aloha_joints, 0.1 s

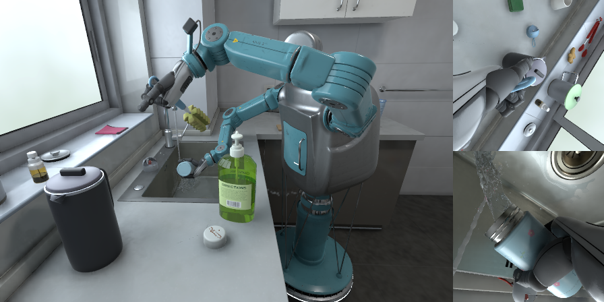R joints 71 35 -96 99 -15 -66 -53, 641 -184 198, 94 -26 20, 28 35 -89, 26, tips 15 22 122, 20 66 122, 5 59 124. L joints 138 42 -103 86 73 -64 -156, 718 262 622, 97 -23 0, -9 -36 93, 0, tips 64 -96 79, 22 -45 60, 4 -44 55. Torso joints 201. Base. Camera 624 828 695, -19 -90 -39, -98 22 -1
[2.409, 0.735, -1.794, 1.495, 1.282, -1.116, -2.716, 0.00, 0.064, -0.096, 0.079, 0.022, -0.045, 0.060, 0.004, -0.044, 0.055, 1.241, 0.616, -1.682, 1.734, -0.256, -1.148, -0.918, 0.27, 0.015, 0.022, 0.122, 0.020, 0.066, 0.122, 0.005, 0.059, 0.124, 0.201, 0.000, 0.000, 0.000]

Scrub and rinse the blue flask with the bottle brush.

[2.411, 0.735, -1.793, 1.493, 1.287, -1.120, -2.718, 0.00, 0.064, -0.096, 0.079, 0.023, -0.048, 0.055, 0.006, -0.049, 0.052, 1.173, 0.648, -1.561, 1.763, -0.324, -1.013, -0.625, 0.11, 0.019, 0.059, 0.110, 0.020, 0.049, 0.118, 0.005, 0.047, 0.120, 0.200, 0.000, 0.000, 0.000]
